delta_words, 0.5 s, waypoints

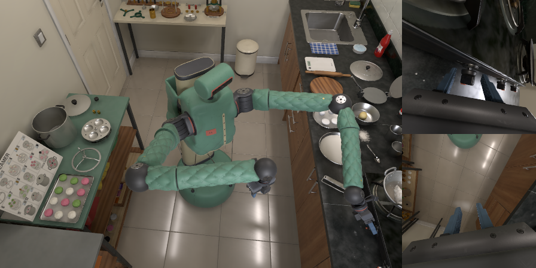R 228 1140 529, 0 100 0, 88 0 48, 34. L 826 1410 458, 50 66 -55, -9 -60 -80, 57. Base. Camera 2274, -2 80 60, 100 2 0

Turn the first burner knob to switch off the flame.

R right 0 L right 4 down 4 near 3 tipaway 0 close 40 B500500500
